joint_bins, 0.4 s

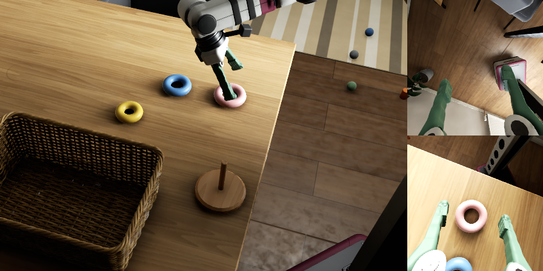R joints -9 54 84 71 -103 32, 190 -485 65, -38 32 -87, 64 77 0, 100. L joints 46 40 46 -147 99 166, 532 383 181, 0 0 -100, 0 -100 0, 100. Torso joints 819. Camera 720 244 871, -35 -56 -75, -88 48 5

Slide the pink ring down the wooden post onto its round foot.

141 110 99 105 131 109 242 128 128 128 128 128 128 255 128
